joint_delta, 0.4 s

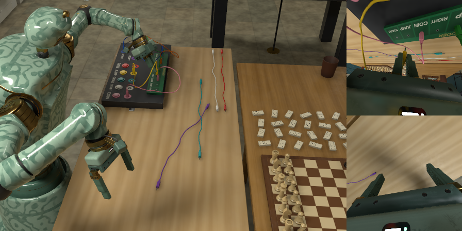R joints 134 82 -88 115 -137 128 -173, 488 -444 993, 32 -12 -94, -38 -92 -1, 110. L joints 104 90 -80 129 107 -69 28, 507 334 889, 51 -30 -81, 51 86 0, 10. Torso joints 155. Base. Camera 693 -1248 1840, -5 80 -60, 100 7 1

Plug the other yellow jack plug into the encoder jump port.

L460511472510420570502490 B500500500
